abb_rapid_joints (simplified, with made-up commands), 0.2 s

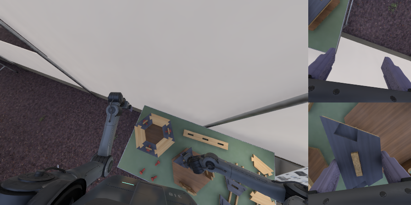R joints 25 60 -95 119 -36 -52 -12, 139 -247 923, -1 0 -100, -71 -71 0, 81. L joints -3 1 4 104 6 -101 -10, 410 284 1011, 0 0 -100, 0 100 0, 94. Torso joints 681. Base. Camera 214 11 1788, 35 7 -93, 19 -98 0
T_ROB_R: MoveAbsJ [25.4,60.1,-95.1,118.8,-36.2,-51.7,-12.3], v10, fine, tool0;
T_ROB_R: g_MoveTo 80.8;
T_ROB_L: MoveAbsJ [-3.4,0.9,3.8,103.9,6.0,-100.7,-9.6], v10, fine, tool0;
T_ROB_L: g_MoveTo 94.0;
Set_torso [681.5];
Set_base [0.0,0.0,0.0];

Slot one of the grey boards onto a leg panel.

T_ROB_R: MoveAbsJ [25.1,59.7,-95.3,117.9,-35.1,-51.4,-13.2], v30, fine, tool0;
T_ROB_R: g_MoveTo 68.0;
Set_base [-0.1,0.0,0.0];
